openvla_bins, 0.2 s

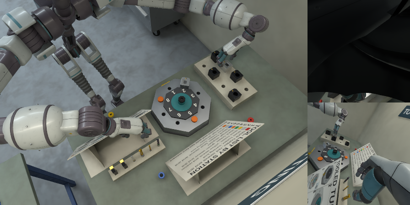R -80 134 923, 7 46 88, 99 -12 -2, 46, tips 21 25 153, 34 91 155, 9 91 155. L 420 -244 1256, 4 50 87, 87 -44 22, 58, tips 21 -19 153, 34 -97 155, 9 -97 155. Base. Camera 1164, -7 -46 -89

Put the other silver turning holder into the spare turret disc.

128 128 128 128 128 128 98 128 128 128 128 128 128 128 128 128 136 129 136 132 125 123 124 128 128 128 128 128 128 128 128 128 128 128 128
